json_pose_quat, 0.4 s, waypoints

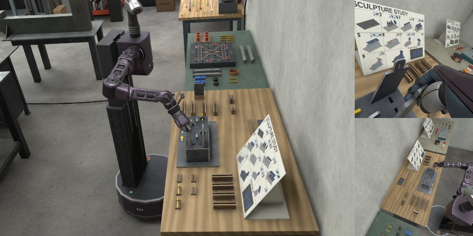R 455 -449 201, 25 25 -93, 65 -76 -3, 0, tips -3 47 97, 19 38 103, 8 51 108, -8 34 51, -18 32 46. Base. Camera 825 -1854 1246, -24 79 -56, 97 24 -7
{"arm": {"position": [0.455, -0.449, 0.201], "rotation": [0.075, -0.923, -0.339, -0.164], "gripper": 0.000, "thumb": [-0.003, 0.047, 0.097], "index": [0.019, 0.038, 0.103], "middle": [0.008, 0.051, 0.108], "ring": [-0.008, 0.034, 0.051], "little": [-0.018, 0.032, 0.046]}, "base": [0.000, 0.000, 0.000]}

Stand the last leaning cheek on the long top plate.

{"arm": {"position": [0.454, -0.450, 0.199], "rotation": [0.089, -0.863, -0.471, -0.160], "gripper": 0.013, "thumb": [0.007, 0.027, 0.103], "index": [0.021, 0.054, 0.105], "middle": [0.006, 0.057, 0.105], "ring": [-0.008, 0.034, 0.053], "little": [-0.018, 0.032, 0.047]}}
